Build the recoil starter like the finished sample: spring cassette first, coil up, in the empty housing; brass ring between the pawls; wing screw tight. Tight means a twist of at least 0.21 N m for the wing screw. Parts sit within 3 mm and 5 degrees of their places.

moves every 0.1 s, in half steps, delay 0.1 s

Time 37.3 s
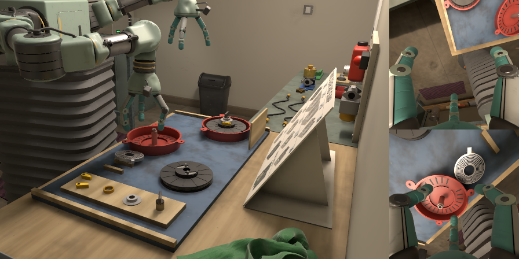C522 R463591471494600494401495516093t500445647i547527647m453527647e415533424 L494544560500600500481500402142t500582647i571459647m429459647e472497626

R465530440485438511500
R481528467490460505500
R491518489495480503500
hold
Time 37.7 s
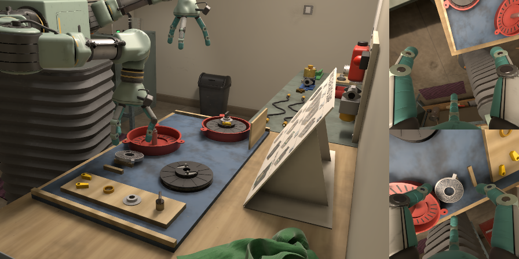C522 R457596460492598484402489482094t500445647i547528647m452528647e411531421 L494544560500600500481500402142t500582647i571459647m429459647e472497626

hold
hold
hold
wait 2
R500510503
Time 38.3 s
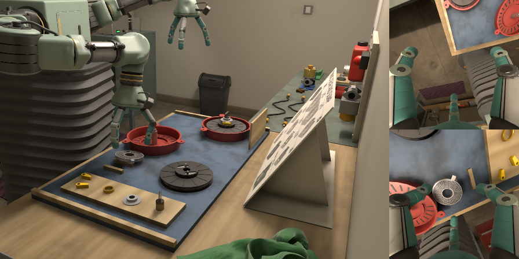C522 R457597459491598483403488480094t500445647i547528647m452528647e411532421 L494544560500600500481500402142t500582647i571459647m429459647e472497626

R500524503
R500542503
R499550502
R497546503
